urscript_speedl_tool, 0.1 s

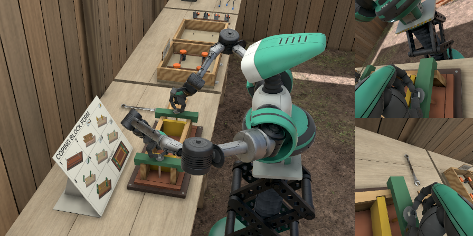R 25 1012 1549, 0 100 -1, -58 1 82, 6, tips 19 31 107, 19 59 110, 7 45 62, -10 42 56, -22 42 51. L -45 1012 1213, 0 100 -1, -90 0 -44, 5, tips 18 -32 107, 19 -59 109, 6 -45 63, -10 -43 56, -22 -42 51. Base. Camera 1148, 1 56 83, 100 -3 0

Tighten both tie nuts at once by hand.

speedl(in_tool([-0.005, -0.006, -0.008, -0.01, 0.01, 0.99]), a=5) # right
rq_move(255) # right
set_thumb([0.000, 0.000, 0.000]) # right
set_index([0.000, 0.000, 0.000]) # right
set_middle([0.000, 0.000, 0.000]) # right
set_ring([0.000, 0.000, 0.000]) # right
set_little([0.000, 0.000, 0.000]) # right
speedl(in_tool([-0.001, -0.009, 0.001, 0.04, 0.02, 1.98]), a=5) # left
rq_move(255) # left
set_thumb([0.000, 0.000, 0.000]) # left
set_index([0.000, 0.000, 0.000]) # left
set_middle([0.000, 0.000, 0.000]) # left
set_ring([0.000, 0.000, 0.000]) # left
set_little([0.000, 0.000, 0.000]) # left
set_base([0.000, 0.000, 0.00])
